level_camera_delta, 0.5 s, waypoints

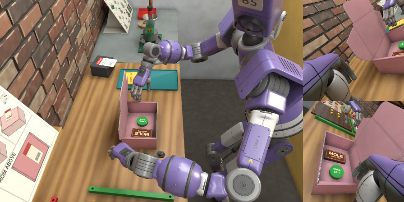R -51 860 966, 0 100 -1, -53 -1 -85, 72, tips 15 3 125, 21 90 125, 4 90 125, -13 90 121. L -123 859 578, -21 95 22, 65 31 -70, 42, tips 15 -18 124, 21 -75 125, 4 -75 125, -12 -75 121. Base. Camera 1752, -1 69 73, 100 1 0

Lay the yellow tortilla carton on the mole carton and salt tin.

R478508645500560501500t500500500i500500500m500500500r500500500 L500501499500500500501t500500500i500500500m500500500 B500500500
